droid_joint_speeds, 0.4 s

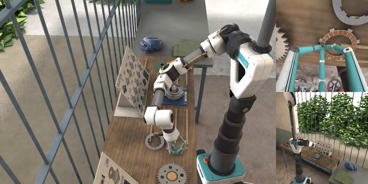R joints 57 7 -75 78 -109 95 17, 390 136 14, -26 5 -97, -64 -76 13, 0, tips 0 -8 200, 7 6 200, -2 1 198. Torso joints 459. Base. Camera 683 931 1257, -9 -72 -68, -98 17 -5

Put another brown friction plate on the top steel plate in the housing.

[0.03, 0.01, 0.02, 0.04, 0.03, 0.04, 0.03, 1.00, 0.000, -0.008, 0.004, 0.012, 0.007, 0.006, -0.013, 0.006, 0.008, 0.000, 0.000, 0.000, 0.000]
